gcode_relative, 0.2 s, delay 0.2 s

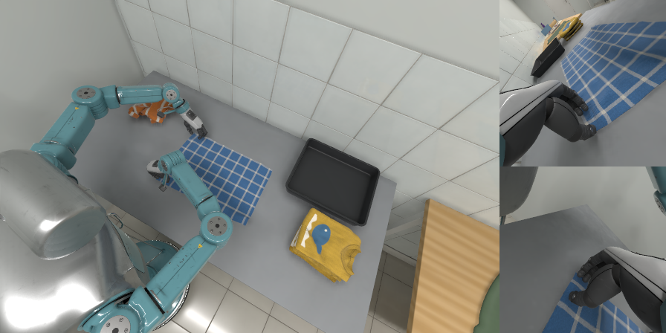R 375 182 803, 1 -3 -100, -40 92 -4, 31, tips 15 23 125, 21 70 126, 4 69 125. L 610 289 803, -1 3 -100, -40 91 3, 31, tips 15 -24 124, 21 -69 125, 4 -70 125. Base. Camera 346 -328 1692, 35 32 -88, 77 -64 7

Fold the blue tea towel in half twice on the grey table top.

T1 G91 G1 X0.5 Y0.9 Z-1.9 A0.4 B-0.2 C0.0 S31.9
T2 G91 G1 X0.9 Y-1.1 Z-1.1 A-0.3 B-0.1 C0.0 S31.2
